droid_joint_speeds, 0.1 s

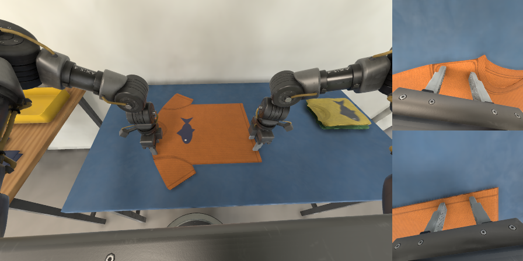R joints 102 38 -123 116 -63 -2 75, 458 -278 820, 0 0 -100, -100 0 0, 50. L joints 103 18 -124 113 -58 1 91, 461 156 819, 0 0 -100, 100 0 0, 50. Torso joints 677. Base. Head -3 53. Camera 125 -4 1365, 61 -3 -80, -5 -100 0

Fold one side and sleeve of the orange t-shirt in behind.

[-0.05, -0.02, -0.01, -0.04, 0.03, -0.04, -0.02, 0.54, -0.05, 0.00, -0.02, -0.04, 0.02, -0.04, -0.03, 0.55, -0.001, 0.000, 0.000, 0.00, 0.00, 0.00]
